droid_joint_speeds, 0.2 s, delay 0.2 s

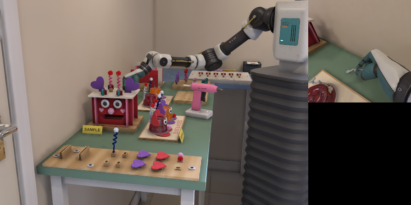R joints 13 48 83 46 -48 41, 540 -527 46, 33 34 -88, 80 -60 7, 0, tips 14 37 124, 16 54 126, 6 45 66, -10 42 58, -22 41 52. Torso joints 360. Base. Camera 1346 811 434, -56 -78 -27, -81 58 0

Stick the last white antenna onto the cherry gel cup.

[0.02, 0.01, -0.03, 0.07, -0.01, -0.05, 1.00, 0.000, 0.000, 0.000, 0.000, 0.000, 0.000, 0.000, 0.000, 0.000, 0.000, 0.000, 0.000, 0.000, 0.000, 0.000, 0.000, 0.000, 0.000, 0.00]
